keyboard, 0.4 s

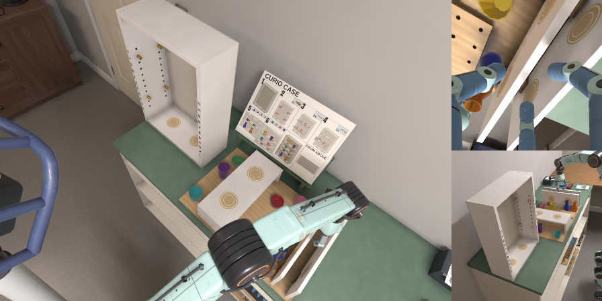R 365 864 289, 0 100 0, 74 0 -67, 51, tips 0 -33 147, 29 17 147, -29 17 147. Base. Camera 1071, 5 82 57, 100 -7 0

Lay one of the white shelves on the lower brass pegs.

> d2 f58 s2 x1
